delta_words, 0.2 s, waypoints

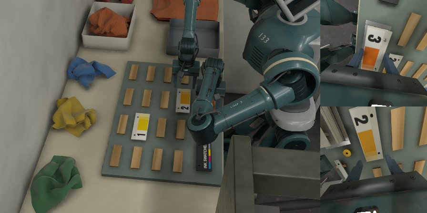R 125 1269 1339, 0 100 1, -100 0 8, 66. L 211 1242 1192, -1 100 0, -99 -1 10, 57. Base. Camera 1334, 1 72 69, 100 -2 0

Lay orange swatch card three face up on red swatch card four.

R right 0 L left 1 down 4 close 5 B500500500
